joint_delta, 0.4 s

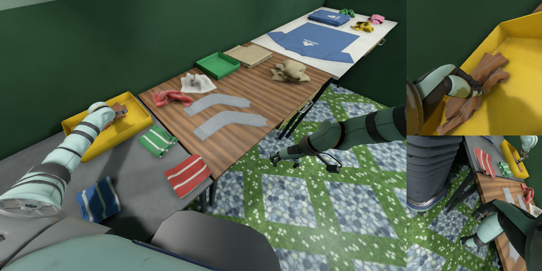R joints 111 52 -144 105 -23 19 88, 423 -209 853, 0 -24 -97, 2 97 -24, 53, tips 13 7 104, 18 72 106, 3 72 105. L joints 20 51 -5 68 25 -66 83, 507 632 812, 12 19 -97, -53 -82 -23, 0, tips 13 -35 105, 18 -43 106, 4 -40 105. Torso joints 265. Base. Head 14 49. Camera 121 21 1382, 56 16 -81, 25 -97 -2

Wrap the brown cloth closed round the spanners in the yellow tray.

R500500500500500500500501t500500500i500501500m500500500 L500513509515526487482500t504464479i496526485m501510494 B500500500 E499500
